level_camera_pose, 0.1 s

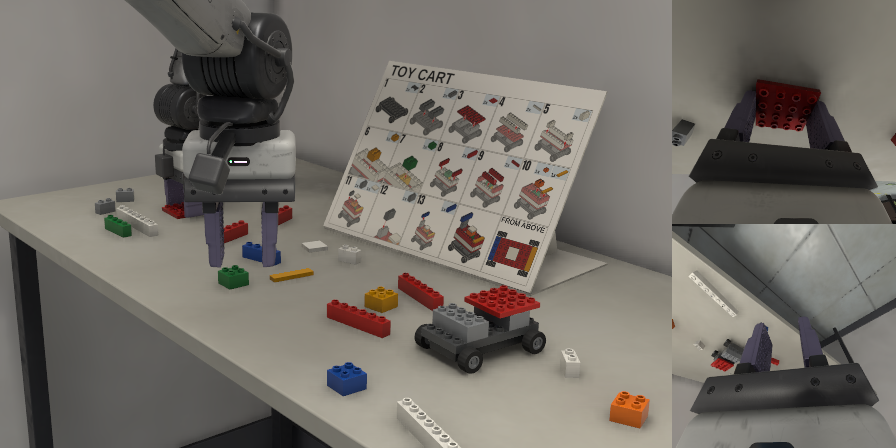R -83 281 842, 0 100 0, -100 0 -3, 36. L -261 474 1661, 0 100 0, 56 0 -83, 63. Base. Camera 488, 0 29 96, 100 0 0
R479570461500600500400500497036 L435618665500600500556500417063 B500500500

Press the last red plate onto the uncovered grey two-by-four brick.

L435618665500600500556500417053
